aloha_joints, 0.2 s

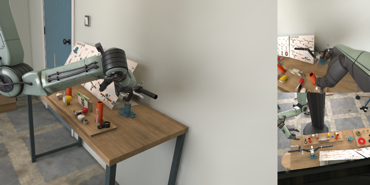R joints 16 7 106 59 -105 -13, 487 102 222, -39 59 -71, 83 56 1, 49, tips 20 10 148, 20 103 150, 8 52 89, -13 48 80. Torso joints 754. Base. Camera 459 -721 498, 16 93 -33, 99 -13 11
[0.272, 0.130, 1.850, 1.026, -1.835, -0.229, 0.43, 0.020, 0.010, 0.148, 0.020, 0.103, 0.150, 0.008, 0.052, 0.089, -0.013, 0.048, 0.080, 0.754, 0.000, 0.000, 0.000]

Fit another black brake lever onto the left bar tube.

[0.272, 0.134, 1.858, 1.029, -1.841, -0.218, 0.43, 0.020, 0.010, 0.148, 0.020, 0.104, 0.150, 0.007, 0.052, 0.089, -0.013, 0.048, 0.080, 0.739, 0.000, 0.000, 0.000]
